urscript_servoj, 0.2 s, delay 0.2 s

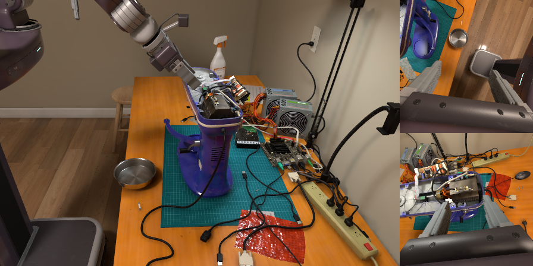R joints 0 21 38 78 85 7 89, 634 -164 1177, 67 11 -73, 16 -99 -1, 64. L joints 0 -3 2 132 32 47 78, 335 104 1274, 10 -38 -92, -98 -18 -3, 94. Torso joints 892. Camera 585 -930 1499, 9 83 -55, 100 -7 4
servoj([0.0006, 0.3701, 0.6629, 1.3538, 1.4773, 0.1142, 1.5514]) # right
rq_move(81) # right
servoj([0.0007, -0.0454, 0.0311, 2.3066, 0.5508, 0.8211, 1.3695]) # left
rq_move(0) # left
set_torso([0.892])

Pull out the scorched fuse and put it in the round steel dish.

servoj([-0.0162, 0.5309, 0.6135, 1.1973, 1.4961, 0.0980, 1.5525]) # right
servoj([0.0012, -0.0479, 0.0309, 2.3090, 0.5509, 0.8222, 1.3690]) # left
